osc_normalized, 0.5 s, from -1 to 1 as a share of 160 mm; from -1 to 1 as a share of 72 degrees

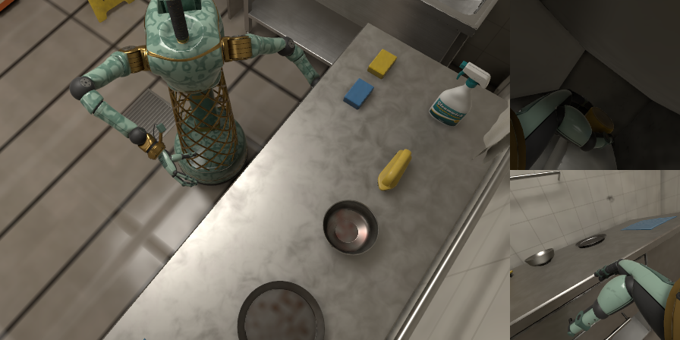R 474 -6 953, 3 89 -46, 100 -5 -3, 81, tips 13 -9 104, 18 87 105, 4 88 106. L 268 576 741, 99 -9 -10, -9 -100 1, 36, tips 14 -14 104, 15 -64 105, 2 -62 105. Camera 994 134 2188, -37 4 -93, 13 99 -1

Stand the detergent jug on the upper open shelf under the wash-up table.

[-0.002, -0.003, 0.001, 0.000, 0.000, 0.000, -1.00, 0.000, 0.000, 0.000, 0.000, 0.000, 0.000, 0.000, 0.000, 0.000, -0.001, -0.001, -0.008, 0.000, 0.000, 0.000, 0.48, 0.000, -0.013, -0.013, 0.000, 0.013, -0.012, 0.000, 0.014, -0.004]
